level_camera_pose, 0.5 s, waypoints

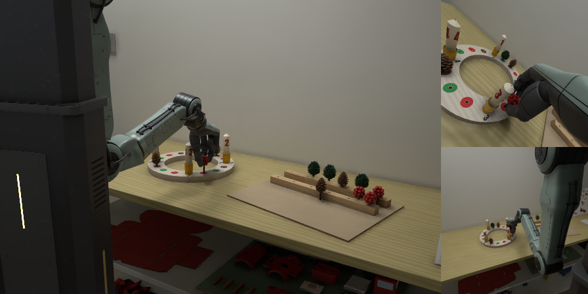R -54 433 1427, 5 99 14, 40 -15 91, 26, tips 19 34 148, 30 78 149, 8 79 150, -13 52 68. Base. Camera 506, 0 26 96, 100 -1 0
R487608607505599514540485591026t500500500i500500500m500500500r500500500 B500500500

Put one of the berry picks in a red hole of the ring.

R487610607505599514540485591011t501509498i499497499m500493497
